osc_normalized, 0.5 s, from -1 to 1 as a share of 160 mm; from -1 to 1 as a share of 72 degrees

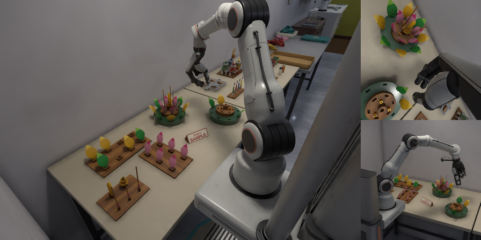R 562 -414 206, -40 -40 -82, 85 16 -50, 20, tips 21 46 177, 33 87 178, 9 87 178, -14 57 93, -30 56 85. Base. Camera -41 508 698, 53 -62 -57, -76 -65 -1

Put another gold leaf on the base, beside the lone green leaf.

[0.026, 0.733, 0.177, -0.012, 0.002, -0.009, 0.70, 0.000, 0.000, 0.000, 0.000, 0.000, 0.000, 0.000, 0.000, 0.000, 0.000, 0.000, 0.000, 0.000, 0.000, 0.000, 0.000, 0.000, 0.000]
